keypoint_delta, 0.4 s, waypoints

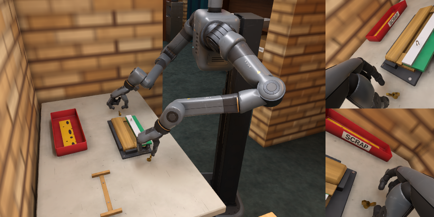R -245 662 1267, -6 100 -4, -100 -6 -6, 20, tips 18 21 108, 26 71 109, 6 44 75, -13 41 66. L -59 646 850, 0 100 0, 100 0 -4, 13, tips 17 -26 124, 25 -67 125, 6 -44 75, -13 -41 67. Base. Camera 696, 0 46 89, 100 0 0

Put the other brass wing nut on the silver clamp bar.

R504525501491499500508500501t500505500i500490500m500500499r500500500 L499524499489501500511501498t500490500i500509500m500500499r500500500
